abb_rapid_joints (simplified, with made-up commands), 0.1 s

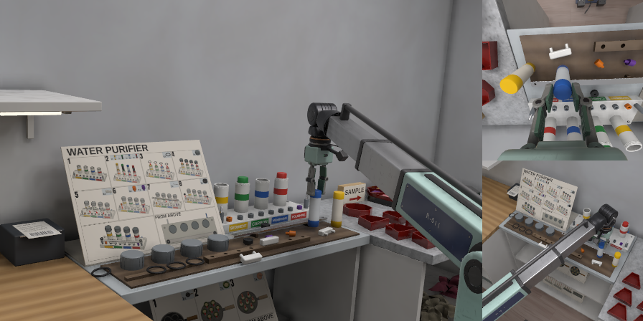R joints 22 103 172 178 0 -103 -22, 782 -294 133, 0 -1 -100, 0 100 -1, 33. Torso joints 546. Base. Camera -327 943 495, 75 -64 -17, -64 -77 6
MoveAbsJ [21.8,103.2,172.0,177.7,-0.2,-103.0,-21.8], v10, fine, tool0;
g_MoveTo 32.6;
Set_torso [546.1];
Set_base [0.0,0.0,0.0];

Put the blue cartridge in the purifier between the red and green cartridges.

MoveAbsJ [21.7,107.5,182.6,188.2,-0.3,-107.3,-21.7], v500, fine, tool0;
g_MoveTo 22.8;
Set_base [-0.2,0.0,0.0];
